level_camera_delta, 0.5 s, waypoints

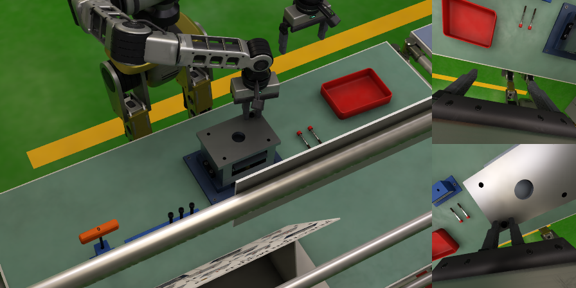R 116 1307 1088, 0 100 0, -97 0 -23, 22. L 250 1243 1282, 0 100 0, -88 0 -47, 110. Base. Camera 2374, 2 80 60, 100 -2 0

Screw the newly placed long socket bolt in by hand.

R500500500500369500500 L500500500500500500501
